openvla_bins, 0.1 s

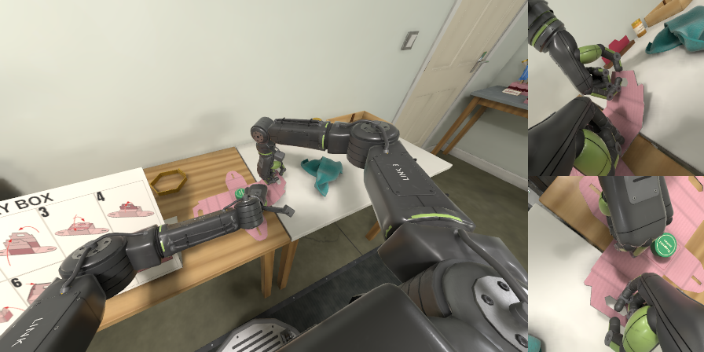R 64 4 704, 65 31 69, -64 72 28, 2, tips 18 34 106, 18 58 108, 7 43 63, -10 41 57, -22 41 51. L -5 102 664, 6 51 86, -6 86 -50, 0, tips 21 -44 80, 17 -48 125, 6 -44 74, -10 -40 66, -22 -39 59. Base. Head -24 43. Camera 543, 0 -73 -68

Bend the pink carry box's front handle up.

124 126 125 134 137 118 1 128 128 128 128 128 128 128 128 128 128 128 128 128 128 128 128 128 128 128 128 128 0 128 128 128 128 128 128 128 128 128 128 128 128 128 128 128 128 128 128 128 128
